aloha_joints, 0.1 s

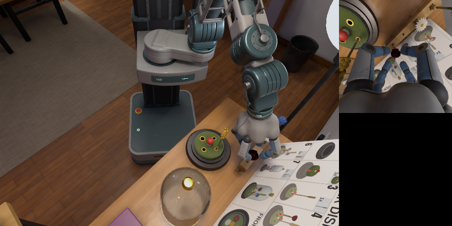R joints -71 66 18 105 -13 44 -26, 538 257 119, 21 18 -96, 72 64 27, 42, tips 0 -31 157, 31 0 157, 0 30 158, -30 0 158. Torso joints 523. Base. Camera 790 -22 714, -56 5 -83, 7 100 1
[-1.246, 1.152, 0.312, 1.827, -0.225, 0.762, -0.453, 0.26, 0.000, -0.031, 0.157, 0.031, 0.000, 0.157, 0.000, 0.030, 0.158, -0.030, 0.000, 0.158, 0.523, 0.000, 0.000, 0.000]

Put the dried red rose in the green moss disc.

[-1.245, 1.138, 0.360, 1.836, -0.208, 0.702, -0.460, 0.26, 0.000, -0.031, 0.157, 0.031, 0.000, 0.157, 0.000, 0.030, 0.157, -0.030, 0.000, 0.157, 0.523, 0.000, 0.000, 0.000]
